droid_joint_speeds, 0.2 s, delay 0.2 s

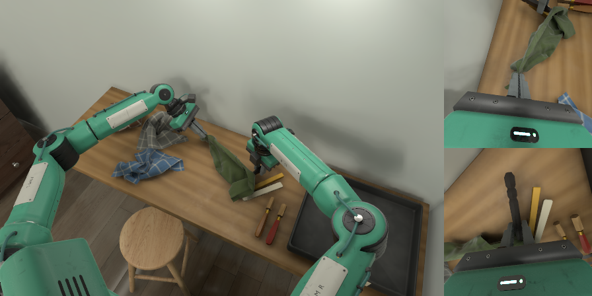R joints 100 15 -110 72 -75 76 -102, 696 -60 48, 0 1 -100, -42 -91 -1, 18. L joints 73 38 -69 70 111 -71 -68, 738 186 57, 7 -68 -73, -100 -2 -8, 2. Torso joints 575. Base. Camera 133 -191 927, 53 26 -80, 44 -90 0

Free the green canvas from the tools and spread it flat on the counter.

[0.00, 0.00, 0.00, 0.00, 0.00, 0.00, 0.00, 1.00, -0.01, 0.02, 0.01, -0.02, 0.01, -0.02, -0.03, 1.00, 0.000, 0.000, 0.000, 0.00]
